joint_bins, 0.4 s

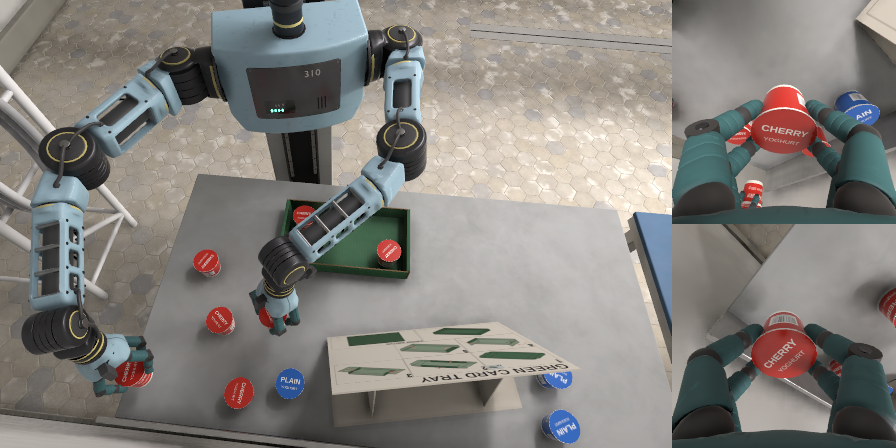R joints 94 48 -107 53 -75 71 62, 612 -412 971, 15 9 -98, -51 86 0, 37, tips 19 -27 131, 19 27 131, -19 27 131, -19 -27 131. L joints 90 -6 -101 55 -83 66 90, 543 -120 968, 12 -22 -97, 87 49 0, 38, tips 19 27 130, 19 -27 131, -19 -27 131, -19 27 131. Torso joints 743. Base. Camera 799 -27 1799, -48 8 -87, 16 99 1

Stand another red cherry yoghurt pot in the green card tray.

143 149 118 211 111 120 165 51 128 128 128 128 128 128 128 128 128 128 128 128 136 183 124 208 122 120 127 53 128 128 128 128 128 128 128 128 128 128 128 128 129 128 128 128
